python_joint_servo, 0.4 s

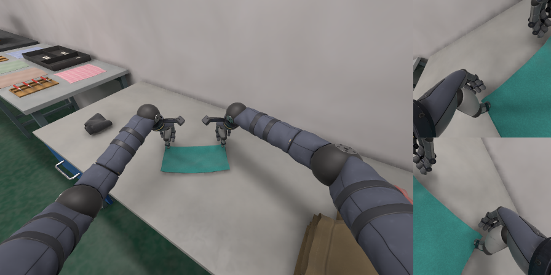R joints 74 13 -81 53 58 -57 33, 714 -65 844, -10 0 -100, 97 21 -9, 30, tips 15 24 124, 21 69 125, 4 69 125, -13 70 122, -28 72 109. L joints 53 15 -35 63 30 -73 15, 707 160 846, -9 -1 -100, -99 14 9, 31, tips 15 -24 124, 21 -69 126, 4 -70 125, -12 -70 121, -28 -72 109. Torso joints 670. Base. Head 0 42. Camera 134 0 1389, 74 0 -67, 0 -100 0
right.servo_j([1.285, 0.232, -1.406, 0.927, 1.020, -0.989, 0.571])
right.gripper.move(0.030)
right.move_thumb(0.015, 0.024, 0.124)
right.move_index(0.021, 0.069, 0.125)
right.move_middle(0.004, 0.069, 0.125)
right.move_ring(-0.013, 0.070, 0.122)
right.move_little(-0.028, 0.072, 0.109)
left.servo_j([0.928, 0.256, -0.607, 1.092, 0.520, -1.272, 0.264])
left.gripper.move(0.031)
left.move_thumb(0.015, -0.024, 0.124)
left.move_index(0.021, -0.069, 0.126)
left.move_middle(0.004, -0.070, 0.125)
left.move_ring(-0.012, -0.070, 0.121)
left.move_little(-0.028, -0.072, 0.109)
torso.move(0.670)
base.move(0.000, 0.000, 0.000)
head.move(-0.001, 0.731)

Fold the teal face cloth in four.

right.servo_j([1.321, 0.343, -1.439, 1.128, 0.968, -1.018, 0.708])
right.gripper.move(0.032)
right.move_index(0.021, 0.070, 0.125)
right.move_middle(0.004, 0.070, 0.126)
right.move_little(-0.027, 0.072, 0.109)
left.servo_j([0.915, 0.309, -0.589, 1.196, 0.612, -1.276, 0.130])
left.gripper.move(0.056)
left.move_thumb(0.015, -0.012, 0.124)
left.move_index(0.021, -0.082, 0.126)
left.move_middle(0.004, -0.083, 0.125)
left.move_ring(-0.012, -0.083, 0.121)
left.move_little(-0.028, -0.085, 0.109)
